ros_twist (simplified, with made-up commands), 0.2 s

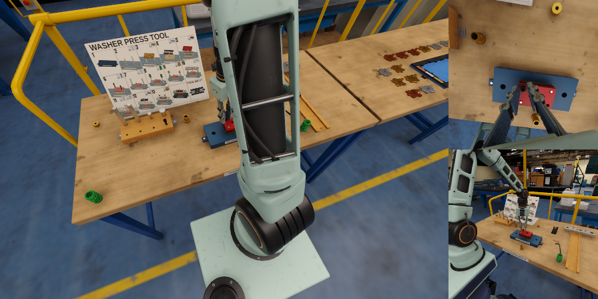R 448 -62 87, 0 0 -100, 40 -92 0, 22. Base. Camera -15 112 625, 50 -18 -85, -34 -94 0

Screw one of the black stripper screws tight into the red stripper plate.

twist: {linear: {x: 0.002, y: 0.002, z: 0.000}, angular: {x: -0.02, y: -0.04, z: 2.03}}
gripper: {position: 0.022}
cmd_vel: {linear: {x: 0.000, y: 0.000}, angular: {z: 0.00}}
